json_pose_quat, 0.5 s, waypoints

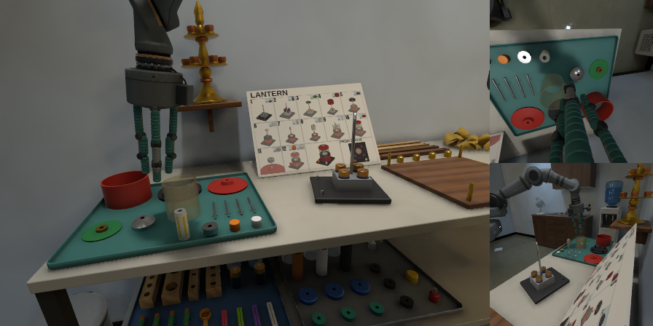R 690 28 129, 17 5 -98, 15 99 8, 39. Base. Camera 254 328 286, 55 -78 -30, -83 -55 -7
{"arm": {"position": [0.690, 0.028, 0.129], "rotation": [0.086, 0.077, 0.993, 0.032], "gripper": 0.039}, "base": [0.000, 0.000, 0.000]}

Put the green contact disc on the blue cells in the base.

{"arm": {"position": [0.779, 0.111, 0.119], "rotation": [0.106, 0.018, 0.992, 0.058]}}
